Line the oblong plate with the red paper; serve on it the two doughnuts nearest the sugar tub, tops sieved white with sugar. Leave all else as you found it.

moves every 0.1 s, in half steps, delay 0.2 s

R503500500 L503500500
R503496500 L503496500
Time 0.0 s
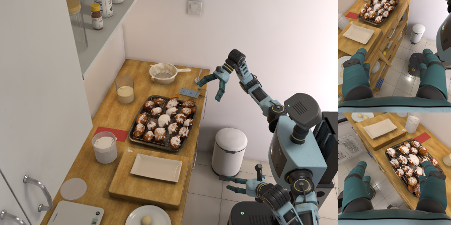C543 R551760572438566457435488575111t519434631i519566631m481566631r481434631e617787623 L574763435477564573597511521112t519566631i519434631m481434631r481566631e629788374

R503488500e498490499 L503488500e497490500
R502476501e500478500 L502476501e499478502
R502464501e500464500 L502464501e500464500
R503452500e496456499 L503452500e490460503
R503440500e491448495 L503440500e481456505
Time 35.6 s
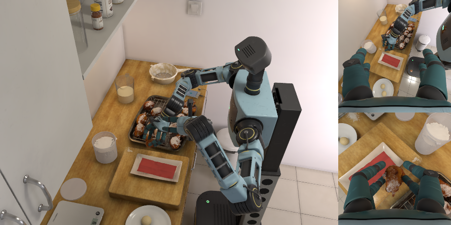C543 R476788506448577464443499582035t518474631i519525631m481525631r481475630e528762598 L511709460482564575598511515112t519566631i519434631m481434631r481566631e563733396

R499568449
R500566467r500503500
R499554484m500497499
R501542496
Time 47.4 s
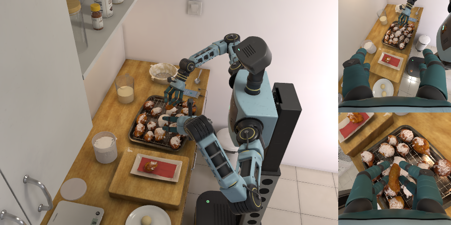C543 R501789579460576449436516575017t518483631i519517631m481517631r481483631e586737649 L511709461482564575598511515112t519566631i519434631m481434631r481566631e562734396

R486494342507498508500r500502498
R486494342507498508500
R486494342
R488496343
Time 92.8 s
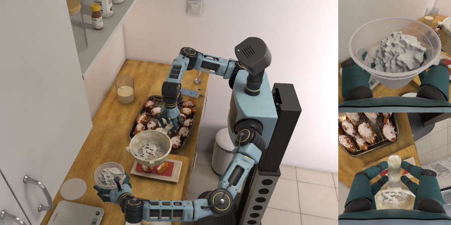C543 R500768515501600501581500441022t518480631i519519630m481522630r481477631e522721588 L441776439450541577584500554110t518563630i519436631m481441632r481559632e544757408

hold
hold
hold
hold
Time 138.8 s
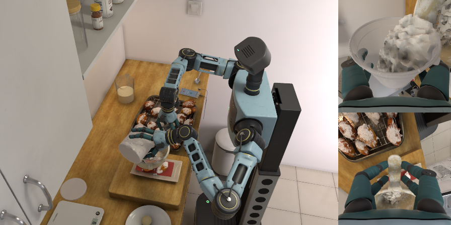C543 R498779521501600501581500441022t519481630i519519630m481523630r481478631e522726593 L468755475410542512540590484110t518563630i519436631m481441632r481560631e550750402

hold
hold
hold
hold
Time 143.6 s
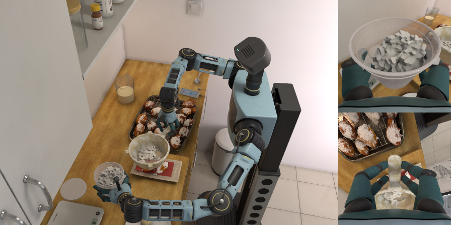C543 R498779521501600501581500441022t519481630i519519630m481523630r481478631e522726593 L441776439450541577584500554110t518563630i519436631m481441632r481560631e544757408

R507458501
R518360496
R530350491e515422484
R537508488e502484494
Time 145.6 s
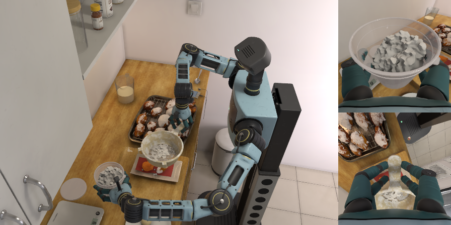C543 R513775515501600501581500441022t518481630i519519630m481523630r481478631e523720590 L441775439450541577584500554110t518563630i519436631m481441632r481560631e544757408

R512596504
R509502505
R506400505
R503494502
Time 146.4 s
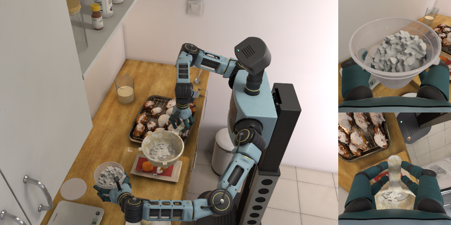C543 R514772515500600501581500441022t518481630i519519630m481523630r481478631e523719590 L441775439450541577584500554110t518563630i519436631m481441632r481560631e544757408

R513598503
R509502502
R506400505
R505496504
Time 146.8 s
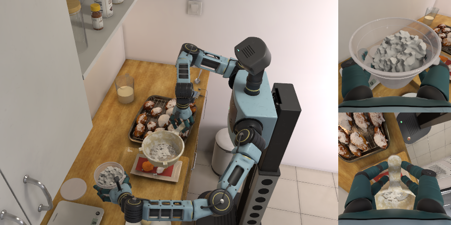C543 R514772515500600501581500441022t518481630i519519630m481523630r481478631e523719591 L441775439450541577584500554110t518563630i519436631m481441632r481560631e544757408

R512602504
R509522505
R506378505
R508344503
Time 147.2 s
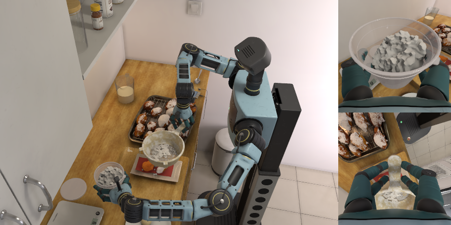C543 R514772515500600501581500441022t518481630i519519630m481523630r481478631e523719591 L441775439450541577584500554110t518563630i519436631m481441632r481560631e544757408

R512406501
hold
hold
hold
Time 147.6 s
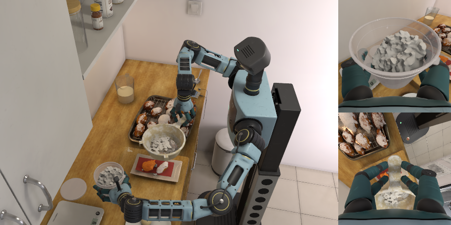C543 R515756515500600501581500441022t518481630i519519630m481523630r481478631e525712590 L441776439450541577584500554110t518563630i519436631m481441632r481560631e544757408

hold
hold
hold
hold
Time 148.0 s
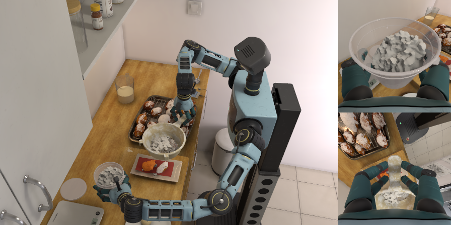C543 R515755515501600501581500441022t518481630i519519630m481523630r481478631e525711590 L440776439450541577584500554110t518563630i519436631m481441632r481560631e544757408

hold
hold
hold
hold
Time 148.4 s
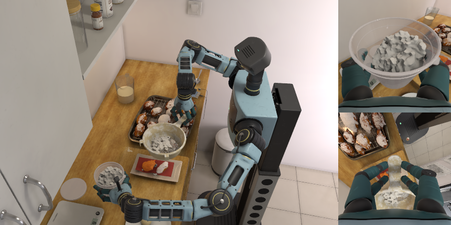C543 R515755515501600501581500441022t518481630i519519630m481523630r481478631e525711590 L441776439450541577584500554110t518563630i519436631m481441632r481560631e544757408

hold
hold
hold
hold
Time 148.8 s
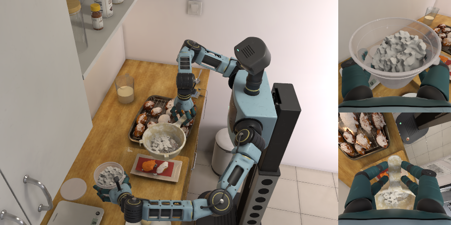C543 R515755515501600501581500441022t518481630i519519630m481523630r481478631e525711590 L441776439450541577584500554110t518563630i519436631m481441632r481560631e544757408

hold
hold
hold
hold
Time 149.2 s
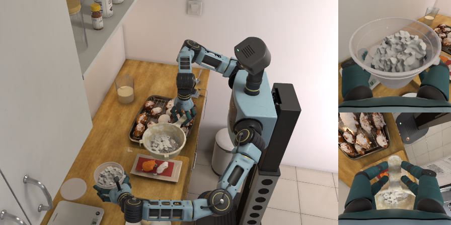C543 R515755515501600501581500441022t518481630i519519630m481523630r481478631e525711590 L441776439450541577584500554110t518563630i519436631m481441632r481560631e544757408

hold
hold
hold
hold
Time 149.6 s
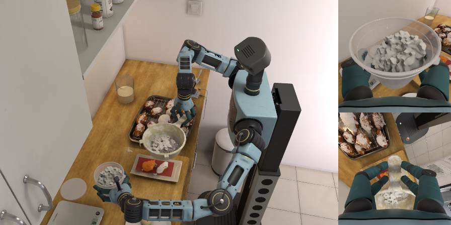C543 R515755515501600501581500441022t518481630i519519630m481523630r481478631e525711590 L441776439450541577584500554110t518563630i519436631m481441632r481560631e544757408

hold
hold
hold
hold
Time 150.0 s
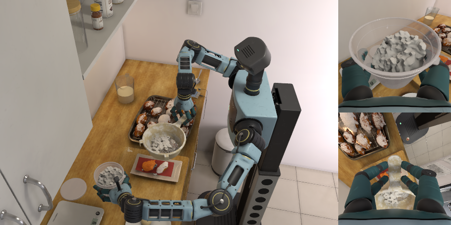C543 R515755515501600501581500441022t518481630i519519630m481523630r481478631e525711590 L441776439450541577584500554110t518563630i519436631m481441632r481560631e544757408

hold
hold
hold
hold
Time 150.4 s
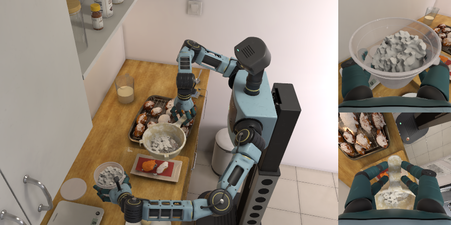C543 R515755515501600501581500441022t518481630i519519630m481523630r481478631e525711590 L441776439450541577584500554110t518563630i519436631m481441632r481560631e544757408

hold
hold
hold
hold
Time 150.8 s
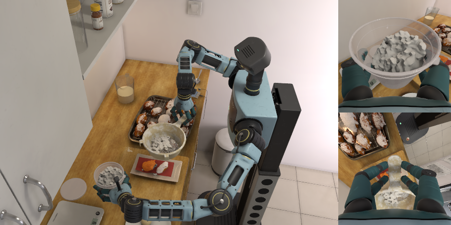C543 R515755515501600501581500441022t518481630i519519630m481523630r481478631e525711590 L441776439450541577584500554110t518563630i519436631m481441632r481560631e544757408

hold
hold
hold
hold
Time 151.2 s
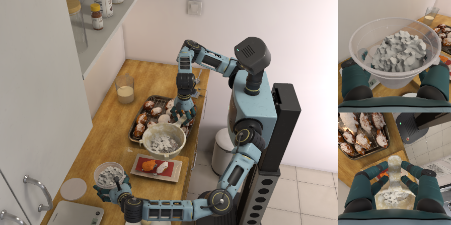C543 R515755515501600501581500441022t518481630i519519630m481523630r481478631e525711590 L441776439450541577584500554110t518563630i519436631m481441632r481560631e544757408

hold
hold
hold
hold
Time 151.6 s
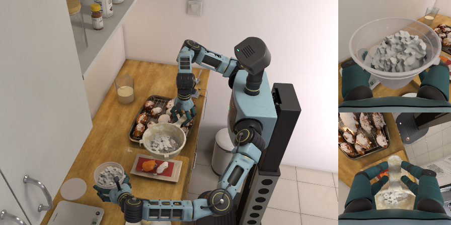C543 R515755515501600501581500441022t518481630i519519630m481523630r481478631e525711590 L441776439450541577584500554110t518563630i519436631m481441632r481560631e544757408

hold
hold
Rt501524490i499462477m499458473r499543473
hold
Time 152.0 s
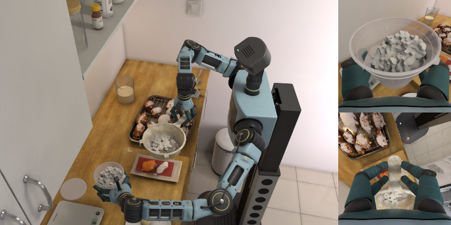C543 R515755515501600501581500441022t518481630i519519630m481523630r481478631e525711590 L441776439450541577584500554110t518563630i519436631m481441632r481560631e544757408

hold
hold
hold
hold
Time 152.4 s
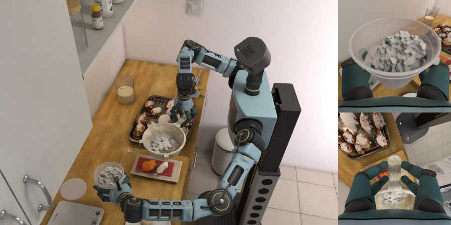C543 R515755515501600501581500441022t519481630i519519630m481522630r481478631e525711590 L441776439450541577584500554110t518563630i519436631m481441632r481560631e544757408

hold
hold
hold
hold
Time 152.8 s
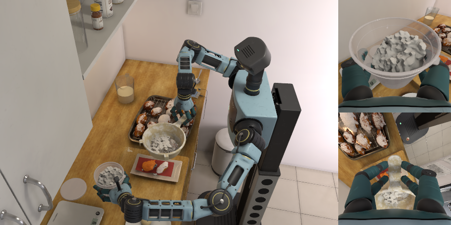C543 R515755515501600501581500441022t519481630i519519630m481522630r481478631e525711590 L441776439450541577584500554110t518563630i519436631m481441632r481560631e544757408

R488620503
R476698504
R465586506
R465406506
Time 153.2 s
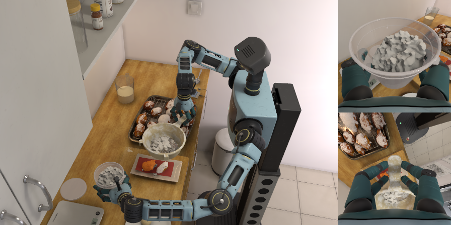C543 R514758515500600501581500441022t519481630i519519630m481522630r481478631e524713590 L441775439450541577584500554110t518563630i519436631m481441632r481560631e544757408

R465442503
R472586503
R468550505
R461408508
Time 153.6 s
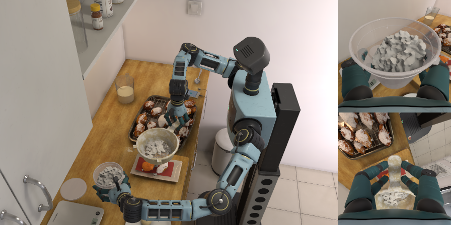C543 R507762515501600501581500441022t519481631i519519630m481522630r481478631e524715590 L440776439451541577584500554110t518563630i519436631m481441632r481560631e544757408

R458448505
R470590502
R482552504
R491410505
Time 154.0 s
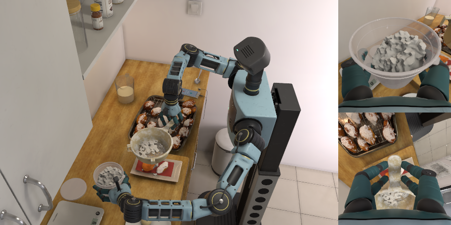C543 R500762516501600501581500441022t519481631i519519630m481522630r481478631e523716588 L440776439451541577584500554110t518563630i519436631m481441632r481560631e544757408

R496448505
R506592502
R506554502
R502410504
